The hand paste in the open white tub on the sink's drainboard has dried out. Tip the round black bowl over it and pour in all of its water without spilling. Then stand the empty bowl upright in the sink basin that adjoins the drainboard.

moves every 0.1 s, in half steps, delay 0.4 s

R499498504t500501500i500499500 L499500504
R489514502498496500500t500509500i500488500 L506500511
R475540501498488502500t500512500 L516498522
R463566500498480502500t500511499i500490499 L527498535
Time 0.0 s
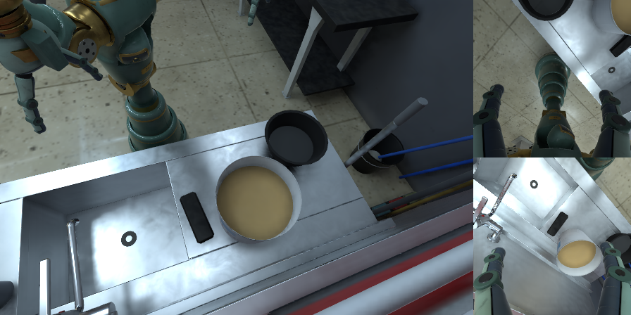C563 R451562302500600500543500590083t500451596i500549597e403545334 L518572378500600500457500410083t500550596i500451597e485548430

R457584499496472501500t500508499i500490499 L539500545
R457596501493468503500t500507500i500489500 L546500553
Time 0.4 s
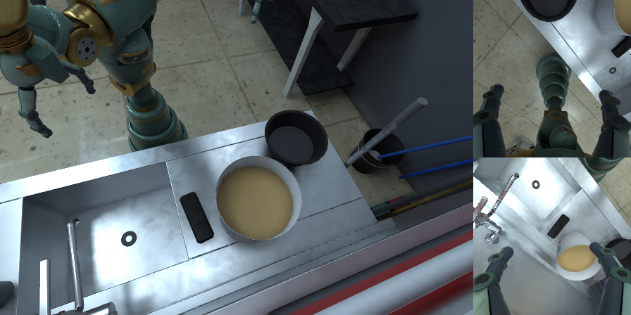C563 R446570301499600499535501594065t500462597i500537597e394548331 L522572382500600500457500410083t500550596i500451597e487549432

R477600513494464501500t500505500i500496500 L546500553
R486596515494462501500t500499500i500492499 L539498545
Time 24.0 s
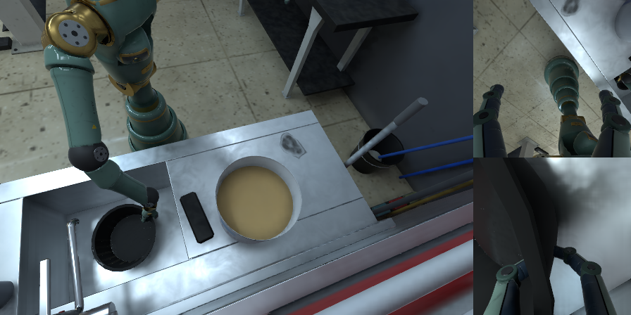C563 R435737301482596478561528574000t500495595i500503595e418638321 L539572401500600500457500410083t500550596i500451597e494554438

Rt500530472
hold
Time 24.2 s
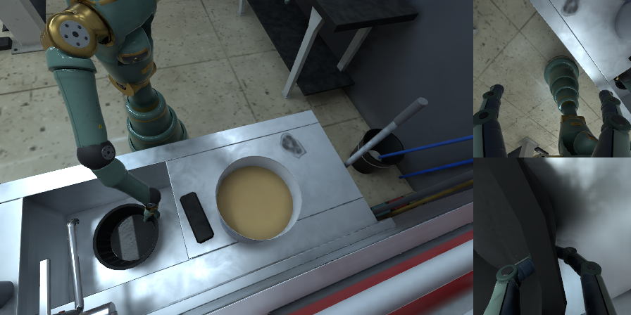C563 R435741302482596478560529574000t500495595i500503595e420642325 L539572401500600500457500410083t500550596i500451597e494554438

hold
hold
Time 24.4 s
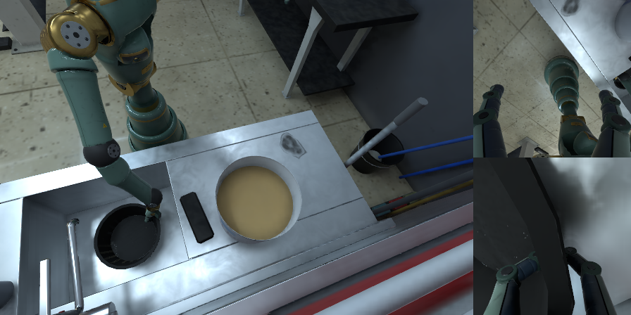C563 R436742302481596478560529574000t500496595i500503595e421644326 L539572401500600500457500410083t500550596i500451597e494554438

hold
R502496498
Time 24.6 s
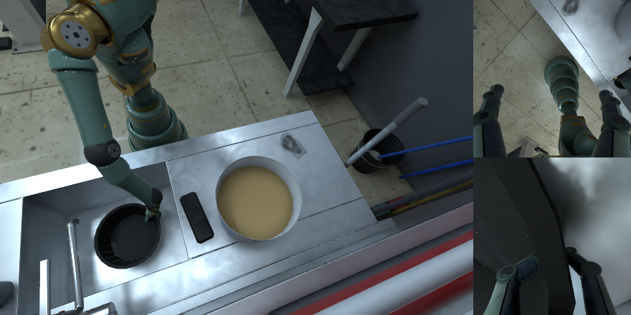C563 R436742302482596478560529574000t500496595i500503595e421644326 L539572401500600500457500410083t500550596i500451597e494554438

hold
hold
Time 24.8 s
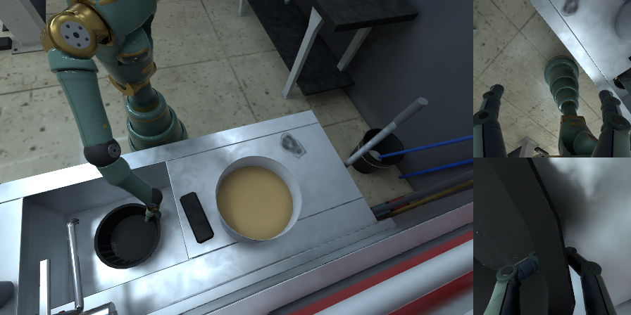C563 R436742302481596478560529574000t500496595i500503595e421644326 L539572401500600500457500410083t500550596i500451597e494554438

hold
hold
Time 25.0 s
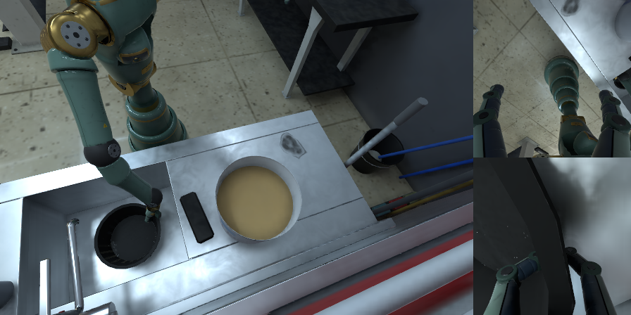C563 R436742301482596477560529574000t500496595i500503595e421644326 L539572401500600500457500410083t500550596i500451597e494554438

hold
hold
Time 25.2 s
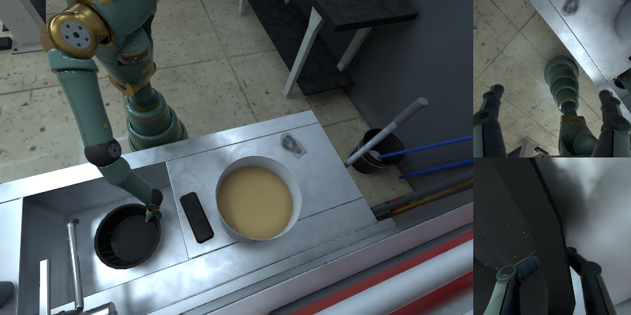C563 R436742301482596477560529574000t500496595i500503595e421644326 L539572401500600500457500410083t500550596i500451597e494554438

hold
Rt500521486i500473478
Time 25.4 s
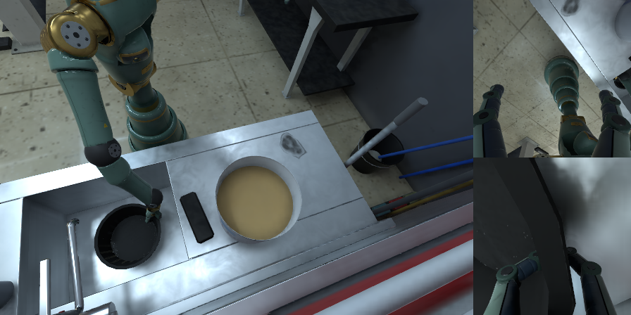C563 R436742301482596478560529574000t500496595i500503595e421644326 L539572401500600500457500410083t500550596i500451597e494554438

Rt500504498i500494497
Rt500498500i500501500
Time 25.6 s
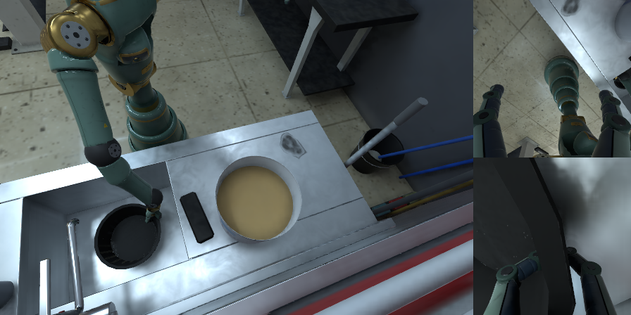C563 R436742301482596478560529574000t500496595i500503595e421644326 L539572401500600500457500410083t500550596i500451597e494554438

Rt500496500i500503500
Rt500493500i500507500
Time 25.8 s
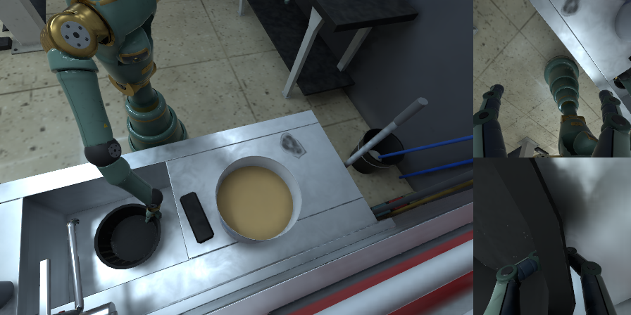C563 R436742301482596478560529574000t500495595i500503595e421644326 L539572401500600500457500410083t500550596i500451597e494554438

Rt500492500i500509500
Rt500495501
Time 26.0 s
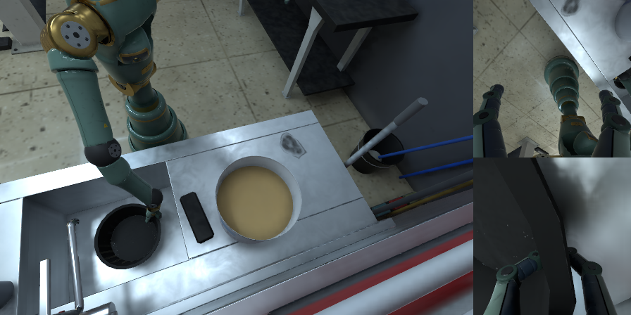C563 R436742301482596478560529574000t500494595i500505596e421644326 L539572401500600500457500410083t500550596i500451597e494554438

Ri500504501
R500494502t500491501i500510501
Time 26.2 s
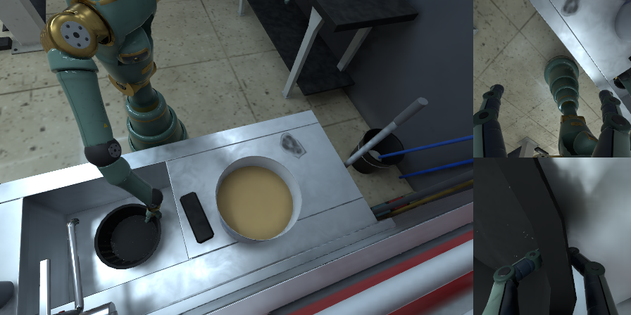C563 R436742301482596477560529574005t500491595i500507596e421644326 L539572401500600500457500410083t500550596i500451597e494554438

R501484504502500498500t500489500i500512500
R504470509505500497500i500510500
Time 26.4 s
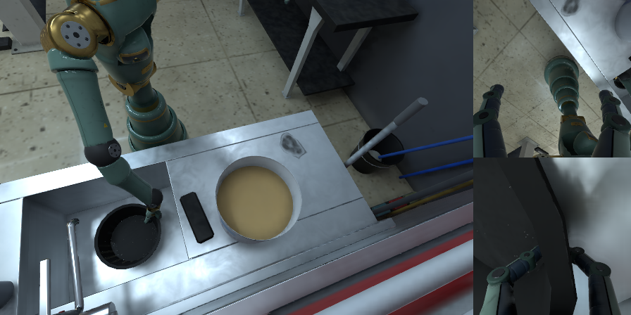C563 R436742301482596477560529574015t500486596i500512596e421644326 L539572401500600500457500410083t500550596i500451597e494554438

R505454513505500495500t500495500
R509438514508500493500
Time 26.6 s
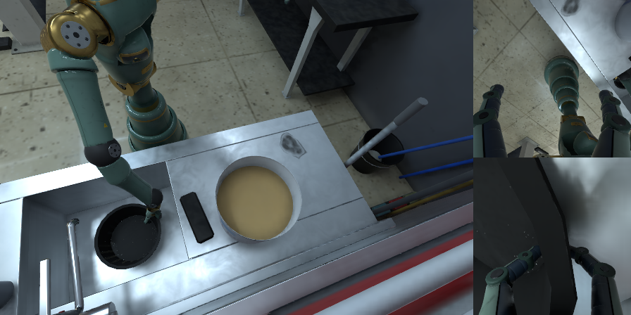C563 R436742301482596477560529574020t500484596i500515597e421643326 L539572401500600500457500410083t500550596i500451597e494554438

R509418514508500493500e469430454
R507404514508500493500
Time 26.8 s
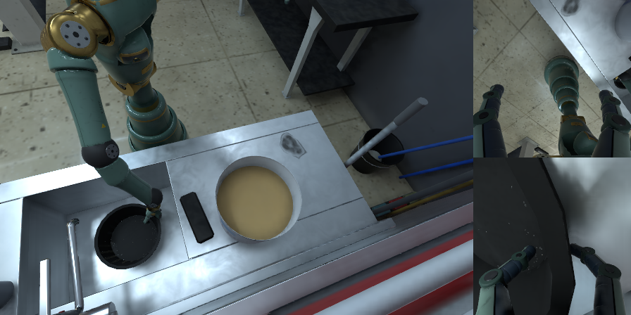C563 R437739302483596479561527575035t500476596i500523597e420640323 L539572401500600500457500410083t500550596i500451597e494554438

R504398511508500493500
R502394509505500495500
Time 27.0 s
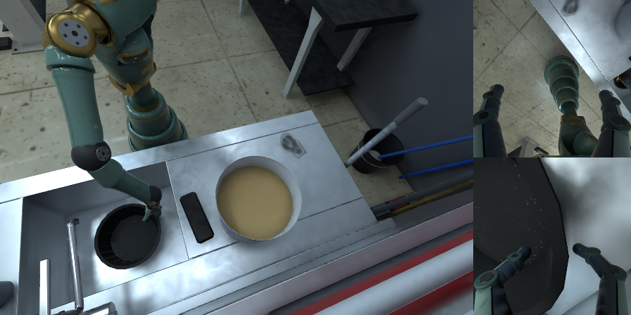C563 R438732304485597482561523575039t500475596i500524597e416634318 L539572401500600500457500410083t500550596i500451597e494554438

R501394506505500497500
R501402504
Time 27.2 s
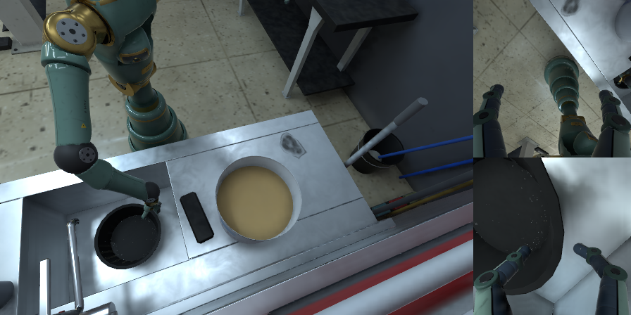C563 R439722305487598485562520576039t500475596i500525597e412625313 L539572401500600500457500410083t500550596i500451597e494553438

R499420504
R500444502
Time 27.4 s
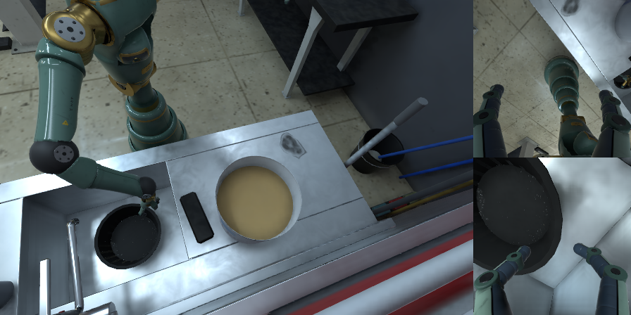C563 R439710305490599487562517576039t500475596i500525597e405618310 L539572401500600500457500410083t500550596i500451597e494553438

R500472502
hold
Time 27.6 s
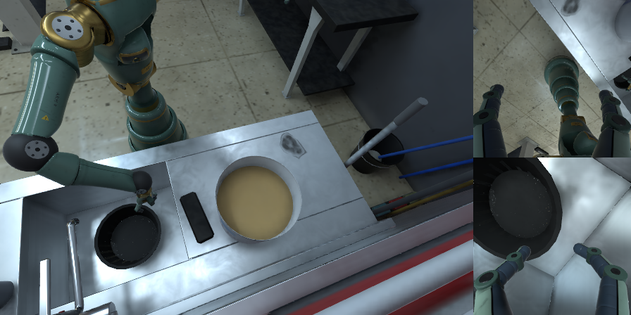C563 R440699306490599488562516577039t500475596i500525597e399612309 L539572401500600500457500410083t500550596i500451597e494554438

R500498502
hold
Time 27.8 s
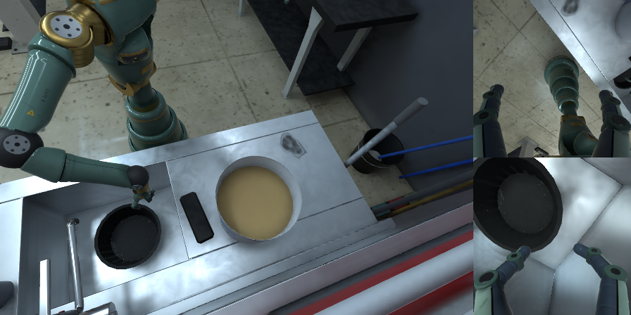C563 R440693306490599488562516577039t500475596i500525597e396609309 L539572401500600500457500410083t500550596i500451597e494554438

hold
hold
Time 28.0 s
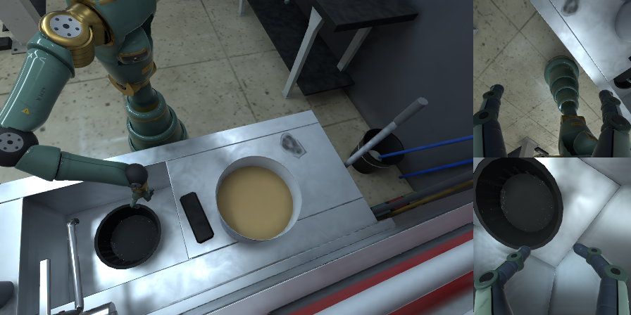C563 R440692306490599488562516577039t500475596i500525597e395609309 L539572401500600500457500410083t500550596i500451597e494554438

hold
hold
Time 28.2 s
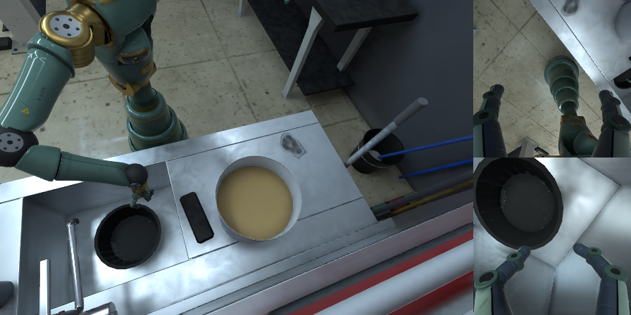C563 R440692306490599488562516577039t500475596i500525597e395609309 L539572401500600500457500410083t500550596i500451597e494554438

hold
hold
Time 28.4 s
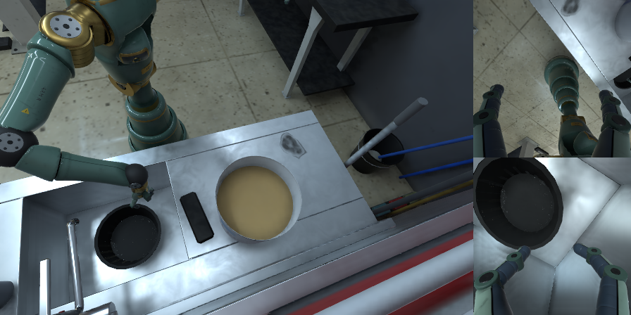C563 R440692306490599488562516577039t500475596i500525597e395609309 L539572401500600500457500410083t500550596i500451597e494554438

hold
hold
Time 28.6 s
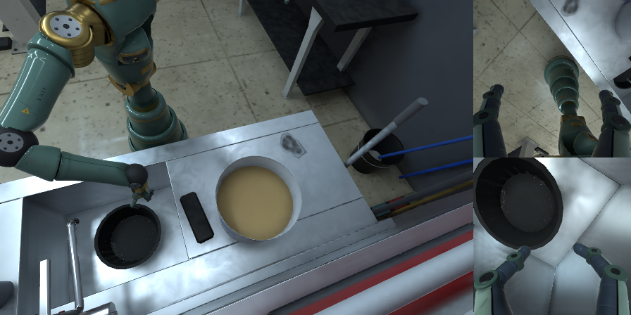C563 R440692306490599488562516577039t500475596i500525597e395609309 L539572401500600500457500410083t500550596i500451597e494554438

hold
hold
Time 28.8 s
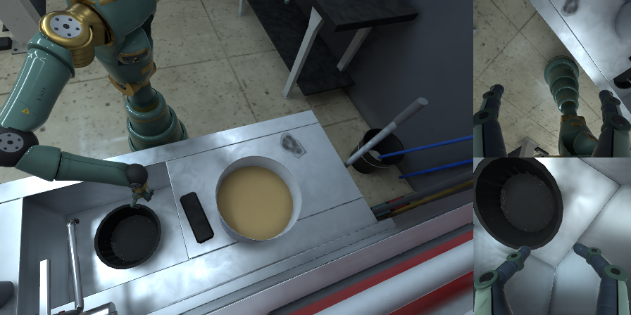C563 R440692306490599488562516577039t500475596i500525597e395609309 L539572401500600500457500410083t500550596i500451597e494554438

hold
hold
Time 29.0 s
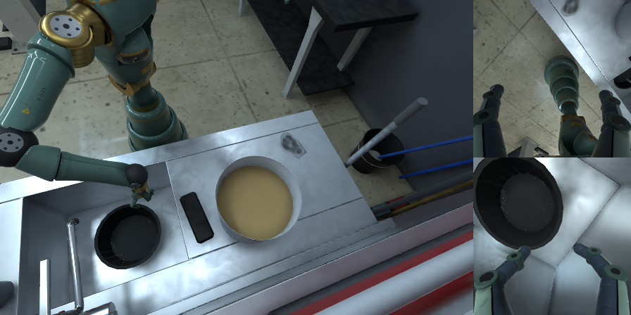C563 R440692306490599488562516577039t500475596i500525597e395609309 L539572401500600500457500410083t500550596i500451597e494554438

hold
hold
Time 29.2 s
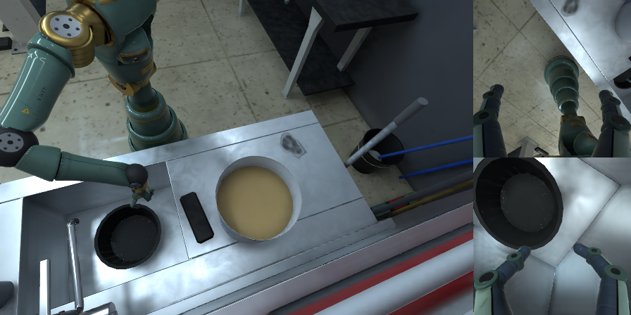C563 R440692306490599488562516577039t500475596i500525597e395609309 L539572401500600500457500410083t500550596i500451597e494554438

hold
hold
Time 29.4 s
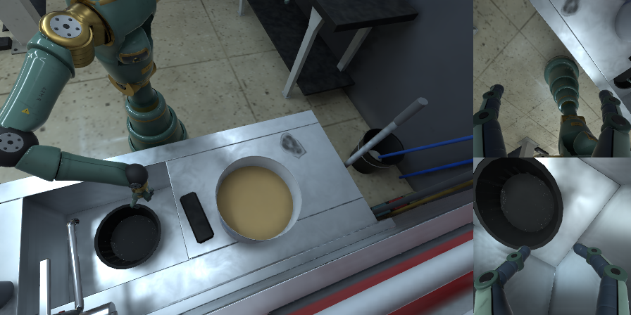C563 R440692306490599488562516577039t500475596i500525597e395609309 L539572401500600500457500410083t500550596i500451597e494554438

done
